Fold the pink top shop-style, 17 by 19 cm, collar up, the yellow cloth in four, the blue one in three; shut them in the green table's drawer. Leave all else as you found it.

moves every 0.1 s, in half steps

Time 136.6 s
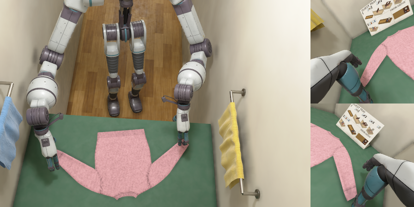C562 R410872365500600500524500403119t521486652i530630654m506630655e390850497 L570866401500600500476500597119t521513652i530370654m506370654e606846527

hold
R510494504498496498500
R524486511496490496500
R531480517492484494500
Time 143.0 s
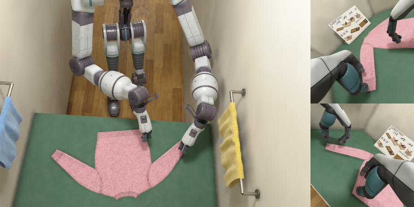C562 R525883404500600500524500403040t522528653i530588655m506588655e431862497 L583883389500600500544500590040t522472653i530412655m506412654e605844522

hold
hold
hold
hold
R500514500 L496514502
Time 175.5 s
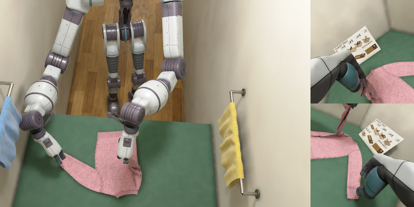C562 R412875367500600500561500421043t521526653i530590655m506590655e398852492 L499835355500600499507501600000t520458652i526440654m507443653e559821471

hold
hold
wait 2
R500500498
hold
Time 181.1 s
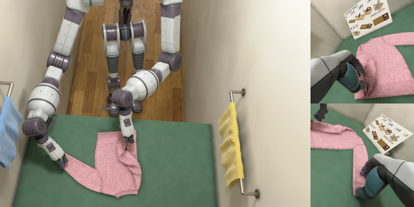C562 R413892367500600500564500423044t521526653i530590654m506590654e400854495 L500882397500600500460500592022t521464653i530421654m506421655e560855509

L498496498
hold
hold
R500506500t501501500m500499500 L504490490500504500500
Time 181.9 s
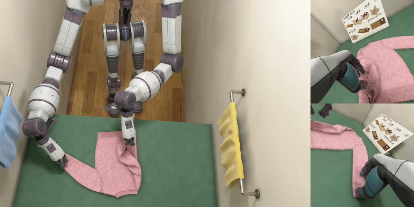C562 R413892366500600501564500423039t521527653i530587654m506586654e400853494 L501877392500600500468500595022t521464653i530421654m506421655e562852505

R506506494m500495500 L513474465500516500500e523478471
R506506494i500497501m500495500 L514476461500518500500e525474469
R506506494t501502500i500497501m500495500 L516480459500518500500
R506506492i500496500m500495500 L516484457500518502500
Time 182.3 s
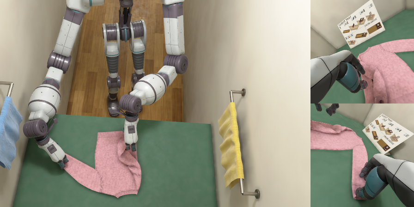C562 R414892365500600501564501423036t521524654i530581655m506579654e401853493 L505871383501600500482500598022t521464653i530421654m506421655e567847498

R506506494i500495500m500495500 L518490455500516502500
R504506494i500495500m500495500 L518494453500514500500
R504506494i500496500m500495500 L518494453498514500500
R506506494i500495500m500495500 L518496455500512500500
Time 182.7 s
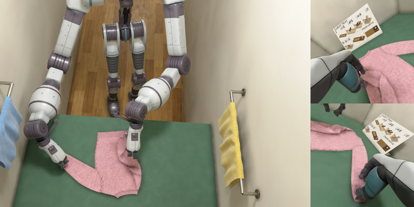C562 R415892364500600501564500423031t521524654i530575655m506574655e401853492 L508870374501600500492500600022t521464653i530421654m506421655e569842493

R504506494i500495500m500495500 L518498459500510500500
Ri500495500m500495500 L514498461498510502500
R502506498i500495500m500495500 L513500465498508502500
Ri500495500m500495500 L513498467500508500500
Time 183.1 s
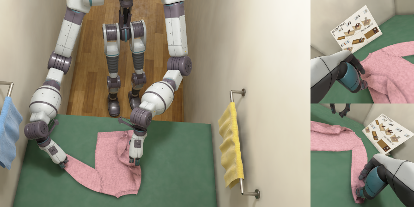C562 R416892363500600501564500423025t521524654i530570655m506568655e402853491 L512869366500600500499500600022t521464653i530421654m506421655e570838488

Ri500494500m500494500 L511498470500506500500
Ri500494500m500494500 L507498482
Ri500493499 L502502494498502500500
Rt500512499i500495498m500498499
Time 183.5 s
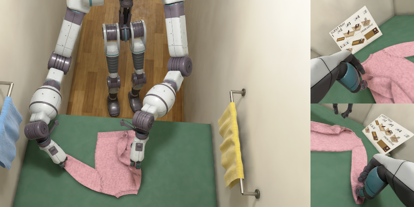C562 R416892363500600500564500423017t521525654i530563655m506562655e402853491 L513869362500600500502500600022t521464653i530421654m506421655e570836486

Rt501523496i499489496m500495497 L498500500500500500500
Rt502531492i499486493m501491495 L498500500
Rt503528492i499486494m501491496
Ri499487494
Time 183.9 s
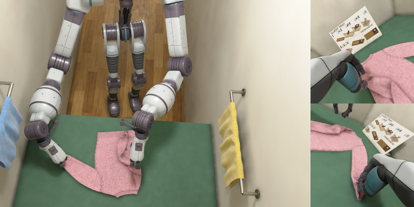C562 R416892363500600501564500423000t521540652i528558653m506555652e402853491 L513869362500600500502500600022t521464653i530421654m506421655e570836486

Rt503522493i500486494 L502502498
Rt503523493 L504508488500498500500e502492492
R498502500i495489495 L507514476500496500500
L509520468500494500500
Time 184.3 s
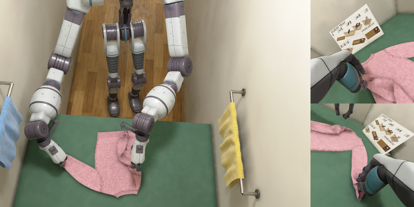C562 R416892363500600500564500423000t521542652i535555653m506556652e402853491 L514871358500600500500500600022t521464653i530421654m506421655e570834484

Rt503523493 L509526468500494500500
R500502500 L511532470500494500500
L511536472500494500500
R500502500 L509538478498492500500
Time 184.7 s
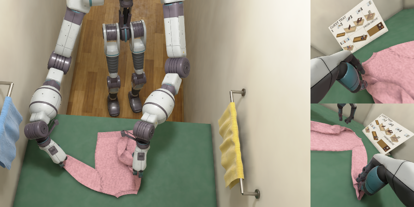C562 R416892363500600500564500423000t521542652i535556653m506557653e402853491 L517878352500600501495499600022t521464653i530421654m506421655e566832481

Rt503522492 L507538484498490500500
L504540490498490500500
L502538492500492500500
L502538496500494500500
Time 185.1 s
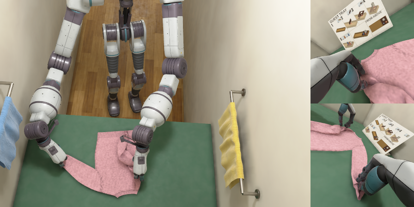C562 R416892363500600500564500423000t521542652i535556653m506557653e402853491 L518886350500600500489500599022t521464653i530421654m506421655e562833481

L500530498498494500500
L496520498
L490506498
L488502498
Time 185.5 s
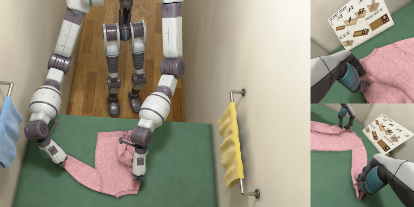C562 R416892363500600500564500423000t521542652i535556653m506557653e402853491 L516889349500600499487501599022t521464653i530421654m506421655e560834481

L486504497
L486502497
L486500497
L488500498
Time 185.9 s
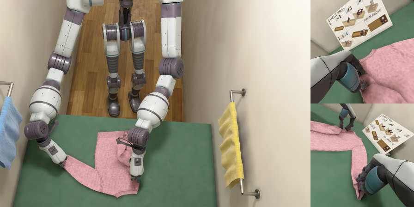C562 R416892363500600500564500423000t521543652i535556653m506557653e402853491 L514890349500600500487500599022t521464653i530421654m506421655e558833481

L490500498
L494500498
hold
hold
hold
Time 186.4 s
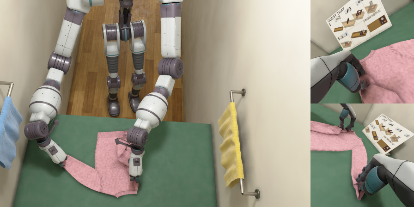C562 R416892363500600500564500423000t521543652i535556653m506557653e402853491 L512890349500600499487501599022t521464653i530421654m506421655e557833480

R504486496e508500494 L500490500t500503500i500497500m500496500
R510472490 L500476502t500504500i500496500
R514462489 L500468502t500503500m500496500
R516460491 L500472504
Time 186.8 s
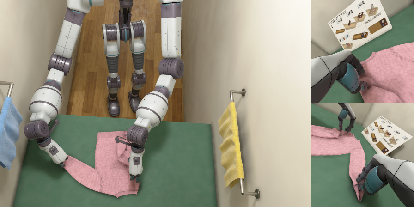C562 R418886362500600500564500423000t521543652i535556653m506557653e403852489 L512885349500600499487501599030t521467653i530417654m506417655e558833480

R516460493 L500476508
R518460493 L500476508e514496499
R522458495 L498480512502502504500e516500503
R526454495 L497480514500504508500
